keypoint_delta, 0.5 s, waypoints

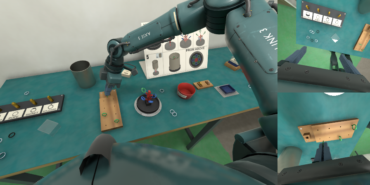R -140 393 353, -35 93 -14, 36 -1 -93, 3. L -457 194 172, 0 100 0, 97 0 26, 110. Base. Head -15 48. Camera 483, 0 75 66, 100 0 0

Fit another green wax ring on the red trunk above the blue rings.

R668494478421446491426461507 L501500500500499501500499501 B500500500
